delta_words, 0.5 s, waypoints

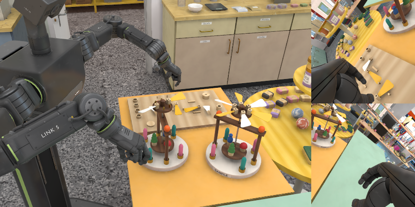R -64 575 588, 0 100 0, 100 0 -9, 30, tips 12 18 104, 20 61 105, 6 60 105, -8 34 55, -18 33 50. L 76 717 1240, -11 99 13, -99 -11 -1, 14, tips 13 -21 105, 13 -57 106, 5 -37 62, -8 -34 55, -18 -33 50. Base. Camera 909, 0 56 83, 100 1 0

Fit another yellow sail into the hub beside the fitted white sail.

R right 0 open 1t500500500i500499500m500500500r500500499l501500499 L right 24 down 123 away 67 tipaway 2 ccw 7 tipright 1 open 1t500500500i500500500m500500500r500500500l501500499 B500500500
